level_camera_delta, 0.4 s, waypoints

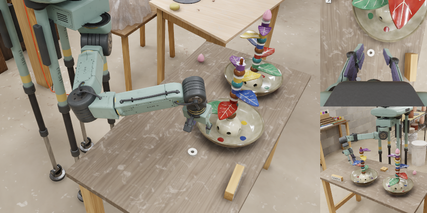R 147 861 850, 18 94 31, 87 0 -50, 52. Base. Camera 998, 0 67 74, 100 0 0

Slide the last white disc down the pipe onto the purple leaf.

R481584494495507503500
